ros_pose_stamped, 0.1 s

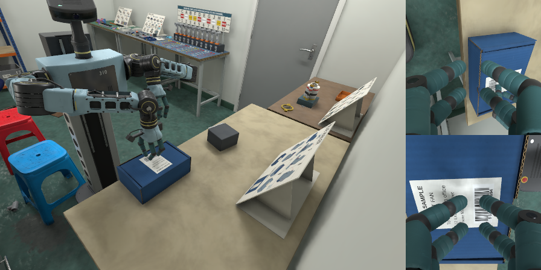R 505 1 915, 0 0 -100, -100 0 0, 12, tips 19 -14 131, 19 14 131, -19 14 131, -19 -14 131. L 390 131 986, 37 -14 -92, 93 0 37, 15, tips 18 16 131, 19 -16 131, -19 -16 131, -19 16 131. Base. Camera 1043 -350 1460, -52 63 -58, 74 67 7
right_pose: {position: {x: 0.5047, y: 0.0013, z: 0.9150}, orientation: {x: -0.706, y: 0.708, z: -0.001, w: 0.002}}
right_gripper: {position: 0.0122}
right_thumb: {thumb_x: 0.0186, thumb_y: -0.0140, thumb_z: 0.1311}
right_index: {index_x: 0.0186, index_y: 0.0144, index_z: 0.1310}
right_middle: {middle_x: -0.0186, middle_y: 0.0145, middle_z: 0.1312}
right_ring: {ring_x: -0.0186, ring_y: -0.0142, ring_z: 0.1310}
left_pose: {position: {x: 0.3900, y: 0.1308, z: 0.9860}, orientation: {x: 0.703, y: 0.682, z: 0.086, w: 0.182}}
left_gripper: {position: 0.0153}
left_thumb: {thumb_x: 0.0184, thumb_y: 0.0157, thumb_z: 0.1310}
left_index: {index_x: 0.0186, index_y: -0.0157, index_z: 0.1306}
left_middle: {middle_x: -0.0186, middle_y: -0.0164, middle_z: 0.1312}
left_ring: {ring_x: -0.0186, ring_y: 0.0163, ring_z: 0.1313}
base: {forward: 0.0000, left: 0.0000, turn_left: 0.000}

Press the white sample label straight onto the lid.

right_pose: {position: {x: 0.5042, y: 0.0007, z: 0.9226}, orientation: {x: -0.706, y: 0.708, z: 0.000, w: 0.002}}
right_thumb: {thumb_x: 0.0186, thumb_y: -0.0137, thumb_z: 0.1313}
right_index: {index_x: 0.0186, index_y: 0.0143, index_z: 0.1311}
right_middle: {middle_x: -0.0186, middle_y: 0.0138, middle_z: 0.1313}
right_ring: {ring_x: -0.0186, ring_y: -0.0147, ring_z: 0.1318}
left_pose: {position: {x: 0.3897, y: 0.1309, z: 0.9858}, orientation: {x: 0.703, y: 0.682, z: 0.086, w: 0.182}}
left_gripper: {position: 0.0154}
left_thumb: {thumb_x: 0.0181, thumb_y: 0.0159, thumb_z: 0.1302}
left_index: {index_x: 0.0186, index_y: -0.0161, index_z: 0.1305}
left_middle: {middle_x: -0.0186, middle_y: -0.0160, middle_z: 0.1310}
base: {forward: 0.0000, left: -0.0001, turn_left: 0.000}
